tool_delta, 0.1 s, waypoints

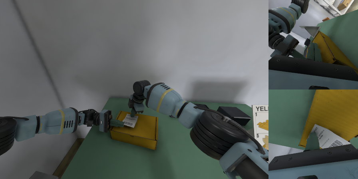R -11 404 425, -24 97 7, 34 15 -93, 0. L -68 390 340, 97 1 -25, -9 95 -30, 0. Base. Camera 499, 0 47 88, 100 0 0

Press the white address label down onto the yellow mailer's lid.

R503501506500500500501 L501499500500500501500 B500500500
